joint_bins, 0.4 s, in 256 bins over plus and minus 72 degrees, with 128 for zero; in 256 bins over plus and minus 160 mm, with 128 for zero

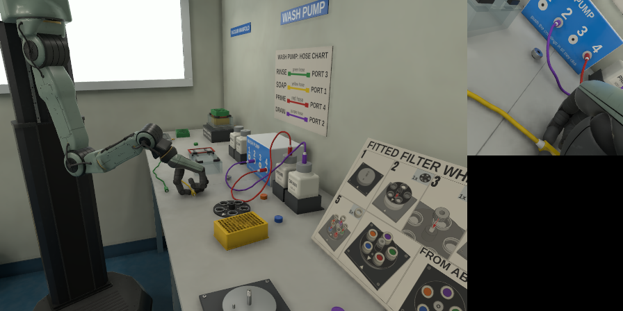R joints -28 7 110 19 -81 -41, 502 310 -2, 16 -2 -99, 36 93 4, 2, tips 22 40 128, 24 70 130, 8 53 89, -14 49 79. Torso joints 685. Base. Camera 1403 -246 458, -74 61 -29, 64 77 -1

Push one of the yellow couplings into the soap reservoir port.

128 128 128 128 128 128 0 128 134 126 129 123 126 128 128 124 128 128 125 128 128 128 128
